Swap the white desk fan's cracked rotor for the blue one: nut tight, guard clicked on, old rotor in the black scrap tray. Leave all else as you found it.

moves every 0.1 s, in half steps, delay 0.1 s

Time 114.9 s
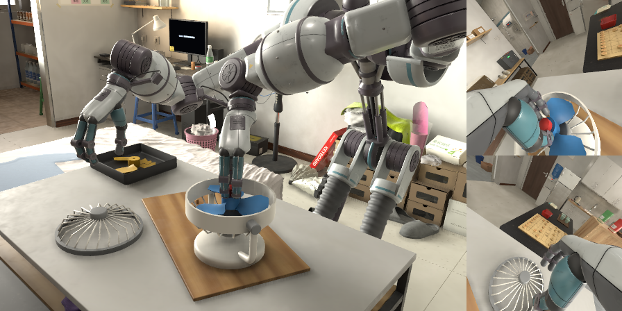C521 R421596504500600500436500423062t521517653i534599655m509599654e457586628 L501601470500600500499500600034t521469653i533415655m509415655e588502439

Lt500495500i500503500m501504500
Lt500494500i500505500m500506500
Lm500506500
Lt500501500i500505500m500506500
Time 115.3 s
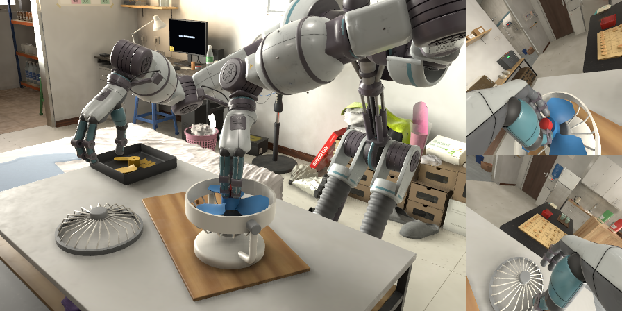C521 R421596504500600500436500423062t521517653i534599655m509599654e457586628 L501601470500600500499500600025t521465653i533419655m509421655e588502439

Li500505500m500506500
Li500505500m500506500
Li500505500m500500499
Li500505500
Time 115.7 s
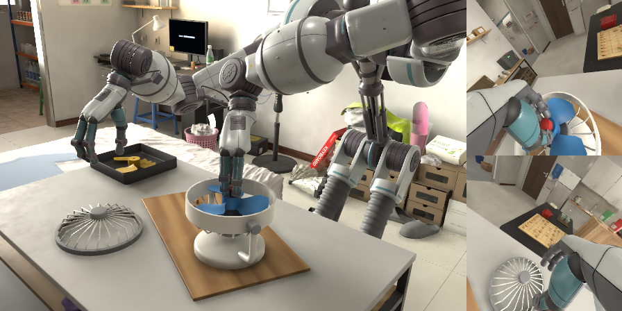C521 R421596504500600500436500423062t521517653i534599655m509599654e457586628 L501601470500600500499500600023t521467653i534424655m509425655e588502439

Lt501491498i500503499m500506498
Lt502479495i499508497m499513496
Lt502474492i498511495m499515494
Lt502476493m499513494
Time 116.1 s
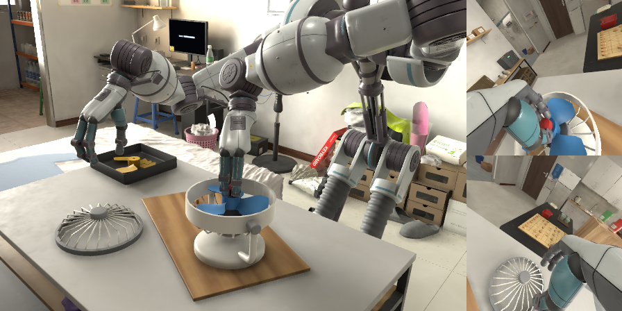C521 R421596504500600500436500423062t521517653i534599655m509599654e457586628 L501601470500600500499500600018t522464653i534426654m509426655e588502439

L500500500500530500500t502476493i498512496m499514494e524486493
L502500501500576500500
L502500501502610501500e604482468
L503500499502622501500t502473491i497512496m499515493
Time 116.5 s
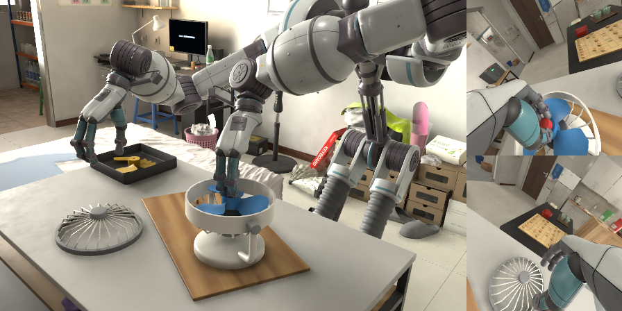C521 R421596504500600500436500423062t521517653i534599655m509599654e457586628 L501601470501600500532500595017t522464653i534426654m509426655e593500438

L503502499502618501500t502470489i497514494m498517492e618496471
L502502501502608501500t502466488i496516494m498518492
L502502501502596501500t502467488e579486489
L503502499504578502500
